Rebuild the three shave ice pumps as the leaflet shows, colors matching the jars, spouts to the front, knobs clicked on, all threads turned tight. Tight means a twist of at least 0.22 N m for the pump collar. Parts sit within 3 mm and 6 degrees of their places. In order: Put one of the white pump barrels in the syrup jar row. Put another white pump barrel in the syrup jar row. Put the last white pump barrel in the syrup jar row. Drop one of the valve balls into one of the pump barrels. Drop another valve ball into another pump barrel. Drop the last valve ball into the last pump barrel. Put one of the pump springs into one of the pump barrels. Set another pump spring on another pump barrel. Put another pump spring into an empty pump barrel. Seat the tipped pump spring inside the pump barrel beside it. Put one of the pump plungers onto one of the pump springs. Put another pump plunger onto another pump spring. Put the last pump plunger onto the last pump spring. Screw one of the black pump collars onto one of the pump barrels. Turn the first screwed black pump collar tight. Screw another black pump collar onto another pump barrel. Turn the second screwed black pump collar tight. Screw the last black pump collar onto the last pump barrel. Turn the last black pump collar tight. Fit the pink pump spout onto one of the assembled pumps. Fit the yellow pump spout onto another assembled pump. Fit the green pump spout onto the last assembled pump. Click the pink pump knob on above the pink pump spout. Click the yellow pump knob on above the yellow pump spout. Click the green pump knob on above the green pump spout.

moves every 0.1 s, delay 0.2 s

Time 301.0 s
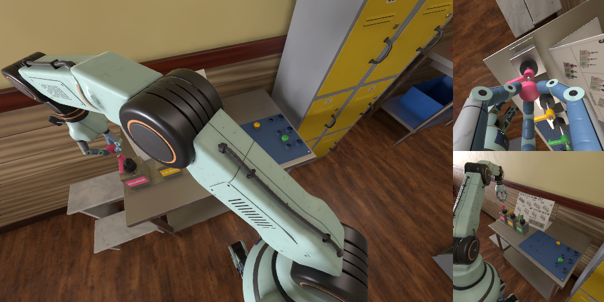C557 R403615331501600500559500581023t500481645i519511646m484509646e481541294 E479557

hold
hold
R500506500
R500511500
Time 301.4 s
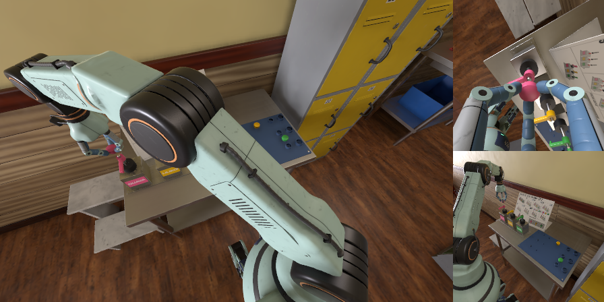C557 R403616331500600500559500581023t500481645i519511646m484509646e481541294 E479557

R500513500
R500512500
R500510500
R501509500
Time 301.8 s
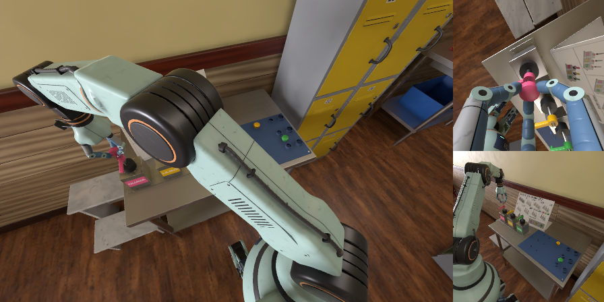C557 R403620331500600500559500581023t500481645i519511646m484509646e481541294 E479557

R500509500t500527484i464479471m536482471
R500509500
R500509500
R500511500
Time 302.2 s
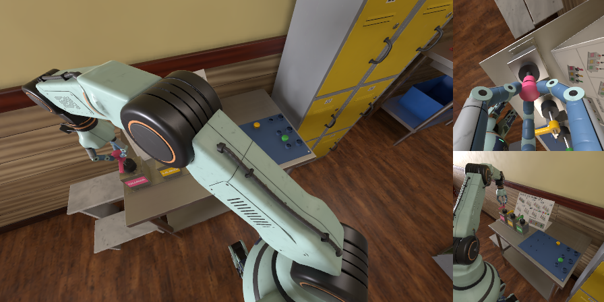C557 R403624331500600500559500581023t500481645i519511646m485509646e481542294 E479557

R500513500
R500515500t500527483i465479473m534480472
R500516500
hold
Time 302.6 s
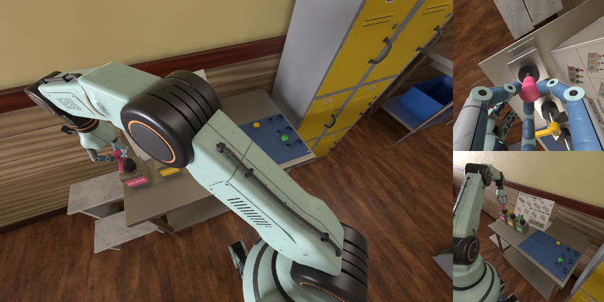C557 R403625331499600500559500581023t500481645i519511645m485509645e480543295 E479557

hold
R499506500
R499500500t500521489i472484482m527484481
R499499500t500508497i489494496m510494495
Rt500499500i501500500m500501500
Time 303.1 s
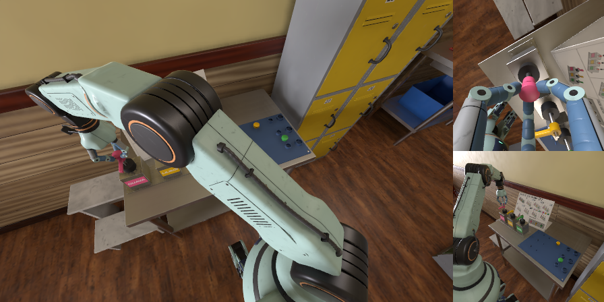C557 R403625331499600500559500581023t500480645i519510645m485509645e480542295 E479557

Rt500497500i503501500m498502500
Rt500497500i503501500m498502500
hold
Ri501501500
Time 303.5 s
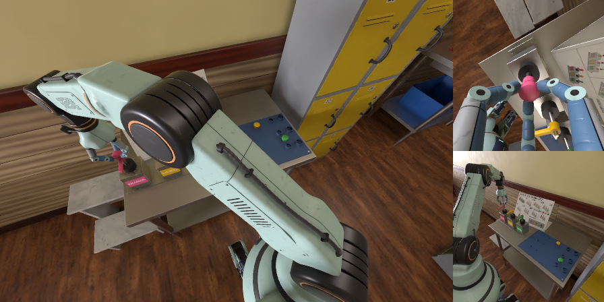C557 R403624331500600500559500581028t500478645i521512646m483510646e480543294 E479557

Rt500501500
hold
Rt500499500m496502500
Rt500497500i501501500m495502500
Rt500496501m495502501
R501498500t500494501i504502501m495503501
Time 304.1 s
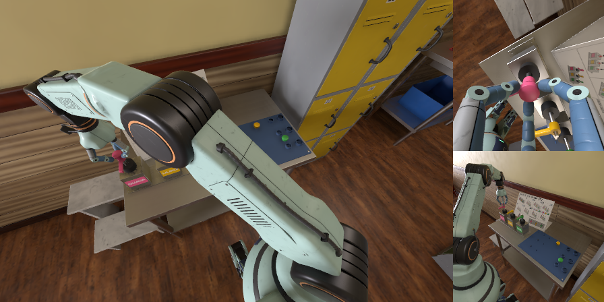C557 R403625331500600500559500581032t500477645i523513646m481511646e480543294 E479557

R502489501m496503501
R505480503
R518478510i501501500
R533482518t500499500
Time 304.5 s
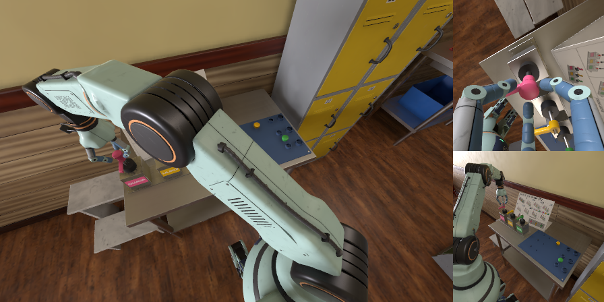C557 R404622331500600500559500581042t500471646i525514647m475514647e481542294 E479557

R543490523
R546498526
R546504526500499499500
R546506526
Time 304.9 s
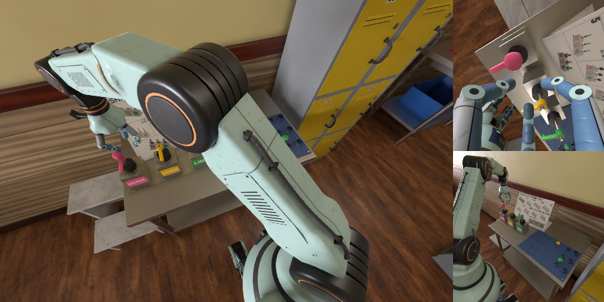C557 R416615338499600500559501581045t500469646i526515647m474515647e490533296 E479557

R546507526
R546508525
R547509525
R546509526
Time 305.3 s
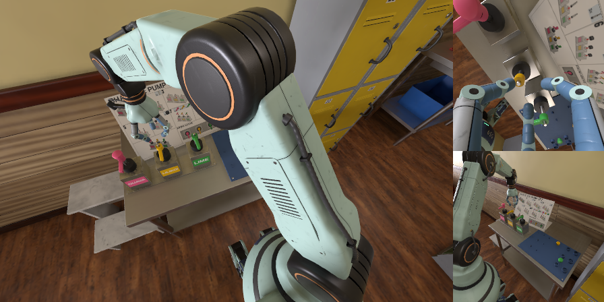C557 R437617350500600500558501581045t500469646i526515647m474515647e502526299 E479557

R546509526
R546509526
R547509526
R546508526
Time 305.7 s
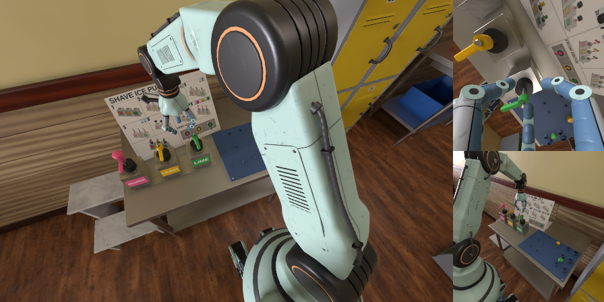C557 R457621361500600499559501581045t500469646i526515647m474515647e511523302 E479557

R546508525500499499500
R546509525
R546509526
R546509526
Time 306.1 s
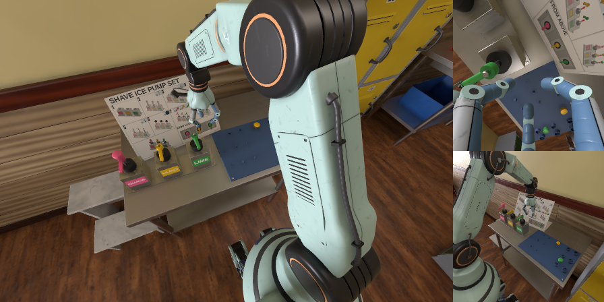C557 R475625371500600499558501581045t500469646i526515647m474515647e518523307 E479557

R546509526
R546509526
R546509525
R546511525
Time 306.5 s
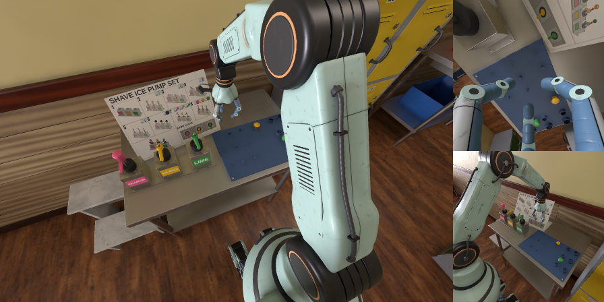C557 R498629384500600499558501582045t500469646i526515647m474515647e525525313 E479557

R545514525
R544519525
R541525523501499500500
R536531520
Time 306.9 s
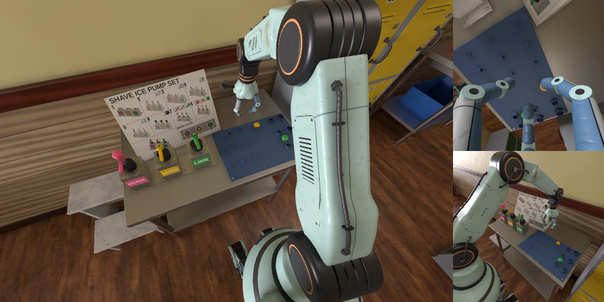C557 R518634396500600499558501582045t500469646i526515647m474515647e532530320 E479557

R528538515
R519540511
R509533506
R503524502
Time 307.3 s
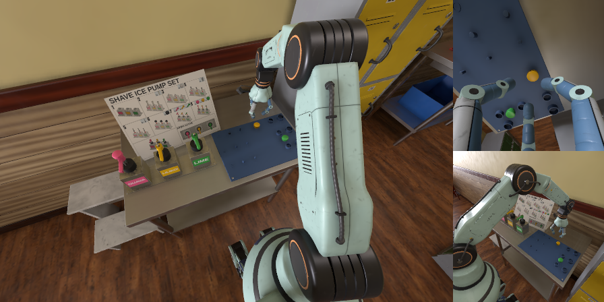C557 R534648404499600499557501582045t500469646i526515647m474515647e539540330 E479557

R500512500
R500504499
hold
hold
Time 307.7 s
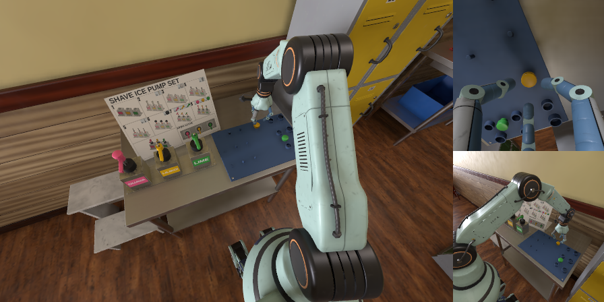C557 R536659406500600500557500582045t500469646i526515647m474515647e540546334 E479557

R500508501
R500517501
R500522500
R500521499t500504500i496498500m505497500
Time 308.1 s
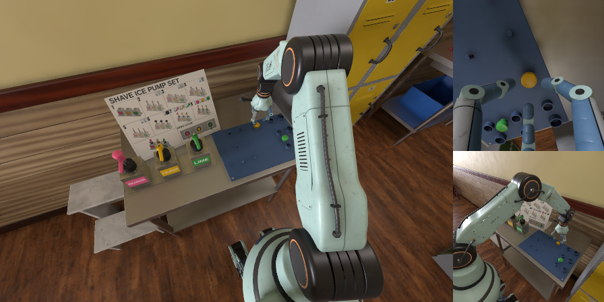C557 R536660406500600500557500582045t500469646i526515647m474515647e540547335 E479557

R500515500
R500509500t500504500i496498500
R500505500t500504500i496497500m505497500
Rt500504500i496497500m505497500
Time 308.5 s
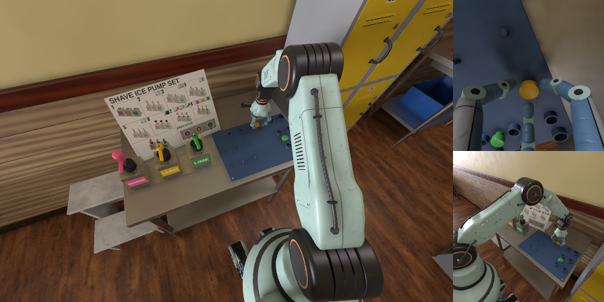C557 R536668406500600500557500582039t500472646i524514647m477514647e539552337 E479557

R500501500t500504500i496497500m505497500
Rt500504500i495498500m505497500
Rt500504501i499500500m501500500
Rt500504498i492496497m508496496
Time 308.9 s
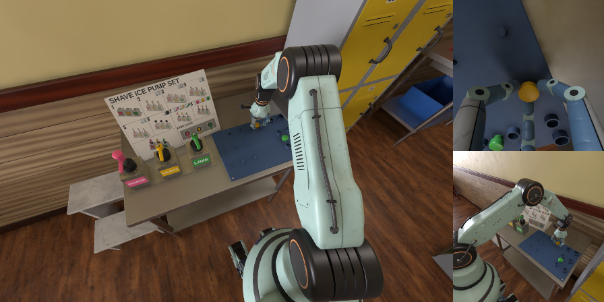C557 R536670406500600500557500582029t500476646i520511647m481511647e539553338 E479557

R500499500t500516492i478488487m523487486
R499491500t500526485i466481475m534480474
R496481498t500529482i463479470m537479470
R487472492i463480471
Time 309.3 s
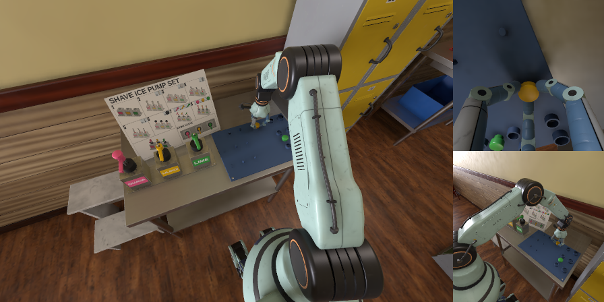C557 R536670406500600500557500582026t500479646i519510647m483510647e539552338 E479557

R478466486t500528483
R469466481
R463469477
R461472476
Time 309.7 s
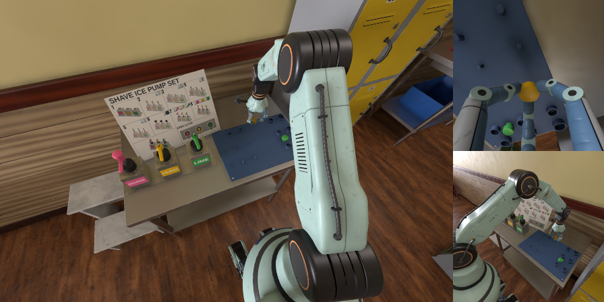C557 R529656402500600500557500582024t500480645i519510646m484509646e537544332 E479557

R460474475
R458476475
R458477474
R458477474
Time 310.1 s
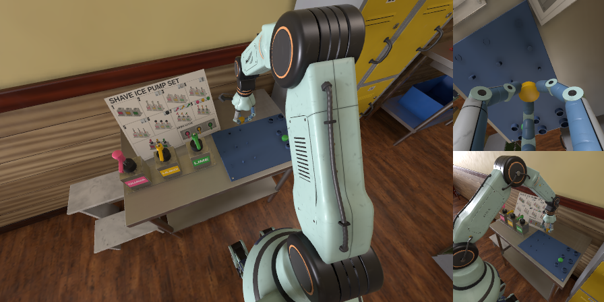C557 R512644391500600500557500582024t500480645i519510646m484509646e530533322 E479557

R458477475
R458478475
R458478475
R459477475
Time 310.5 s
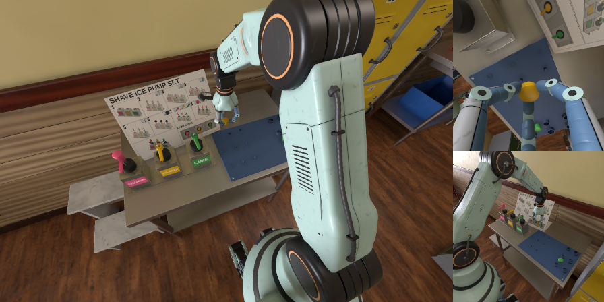C557 R493634379500600500557500582024t500480645i519510646m484509646e524526312 E479557

R458477474
R458478474
R458478475
R458478475
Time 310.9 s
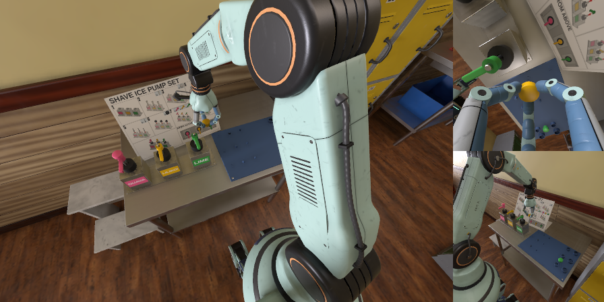C557 R475624368500600500557500582024t500480645i519510646m484509646e519521304 E479557

R458478475
R457479474
R457482474
R456488473
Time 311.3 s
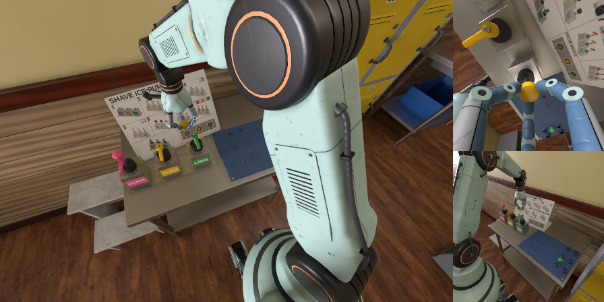C557 R457614357501600500557499582024t500480645i519510646m484509646e514520298 E479557

R458496474
R469507481
R482517489
R492515496
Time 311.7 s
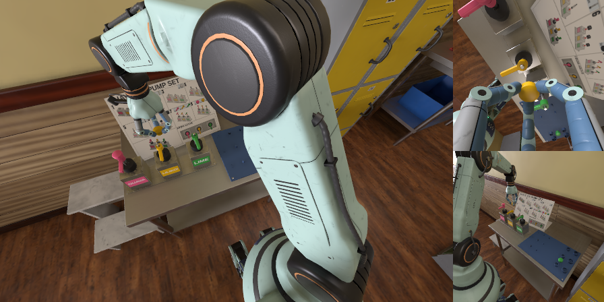C557 R438610345501600500557499582024t500480645i519510646m484509646e506522295 E479557

R499508500
R501503500
hold
R500500500
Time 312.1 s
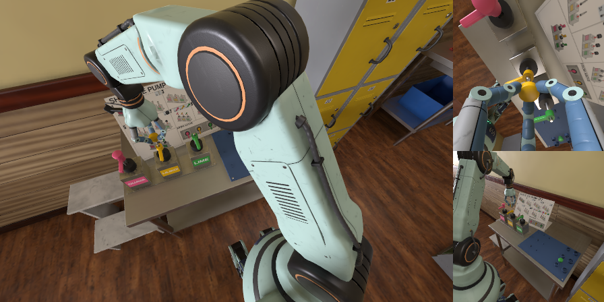C557 R435615343500600500557500582024t500480645i519510646m484509646e502524295 E479557

hold
R500501500
R500505500
R500510500t500527484i463480470m536481470
R500513500
R500512500
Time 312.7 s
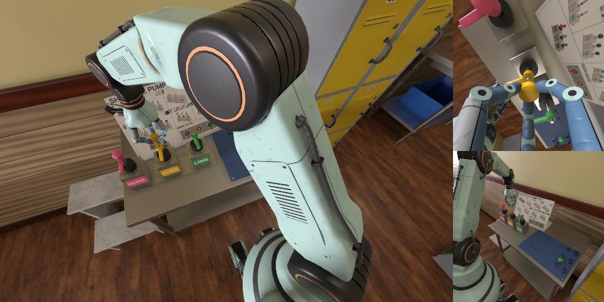C557 R435617343500600500557500582024t500480645i519510646m484509646e502524296 E479557

R500510500
R500509500
R500509500
R500509500
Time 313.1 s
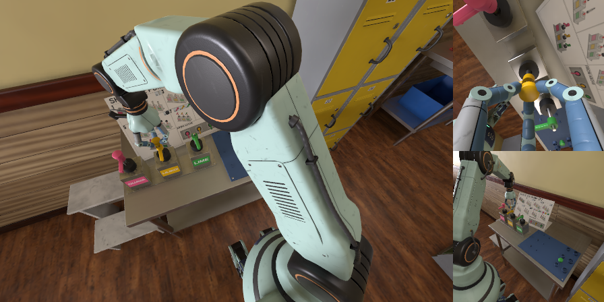C557 R435622343500600500557500582024t500480645i519510646m484510646e501526297 E479557

R500509500
R500510499
R500513500
R500515500i464480472m535479471
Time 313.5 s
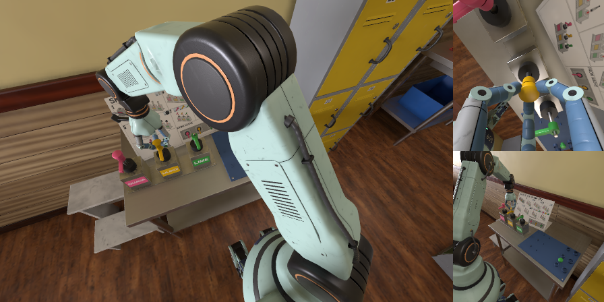C557 R435625343500600500557500582024t500480645i519510646m484510646e500526297 E479557

hold
hold
R500515500
hold
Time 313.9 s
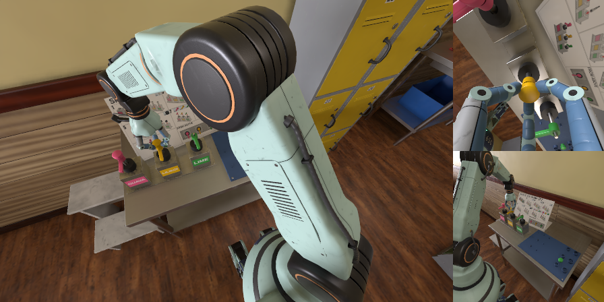C557 R435625344499600501557500582023t500480645i519510645m485510645e500526298 E479557

hold
R500516500
R500517500
hold
R500517500
hold
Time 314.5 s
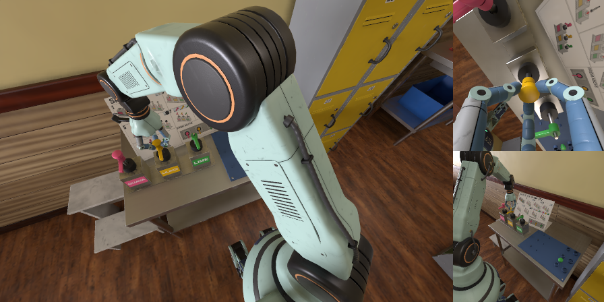C557 R435625344499600501557500582023t500480645i519510645m485509645e499526298 E479557

hold
R500508500
R500499500t500521489i471484482m528484481
R500499500t500508497i489494495m510494495
R500499500t500499500i501500500m499500500
Rt500497500i502501500m498501500
Rt500497499i503502499m498502499
